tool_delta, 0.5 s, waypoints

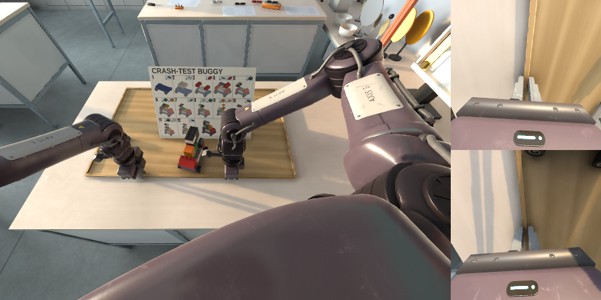R 23 660 312, 0 100 -2, 1 2 100, 10. L -336 661 316, 0 100 0, 1 0 100, 10. Base. Head -25 57. Camera 682, 0 84 55, 100 0 0

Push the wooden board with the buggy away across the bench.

R500526500499500500490 L498525498499500500490 B500500500
